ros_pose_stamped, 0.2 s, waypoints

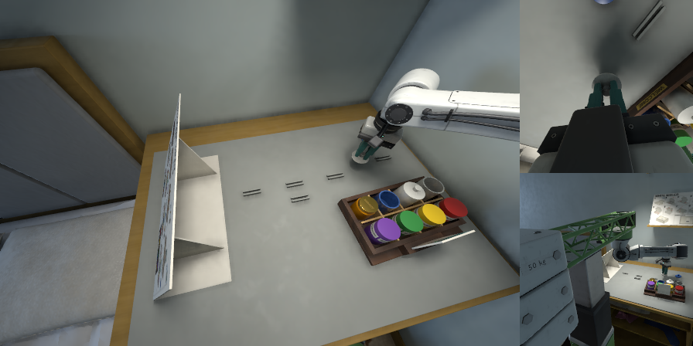R 793 -231 81, 0 0 -100, -66 -75 0, 16. Base. Head -12 58. Camera 510 181 537, 52 -11 -85, -21 -98 0
pose: {position: {x: 0.7933, y: -0.2305, z: 0.0807}, orientation: {x: 0.936, y: -0.351, z: 0.003, w: 0.001}}
gripper: {position: 0.0161}
base: {forward: 0.0000, left: 0.0000, turn_left: 0.000}
head: {pan: -0.208, tilt: 1.011}

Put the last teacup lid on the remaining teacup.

pose: {position: {x: 0.7597, y: -0.2602, z: 0.1054}, orientation: {x: 0.936, y: -0.351, z: 0.000, w: 0.001}}
gripper: {position: 0.0000}
